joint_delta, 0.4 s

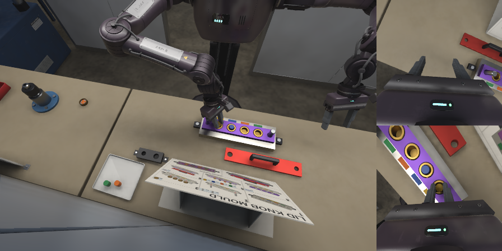R joints 86 27 -100 110 -62 -17 -64, 432 15 62, 20 28 -94, 80 -60 0, 19. L joints 119 105 -117 127 -70 -23 -58, 421 433 142, 49 12 -87, 25 -97 0, 70. Torso joints 755. Base. Camera 825 -18 767, -45 -12 -88, -17 98 -4

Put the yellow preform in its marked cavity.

R512499494504502507507512 L500500501500499500500500 B500500500
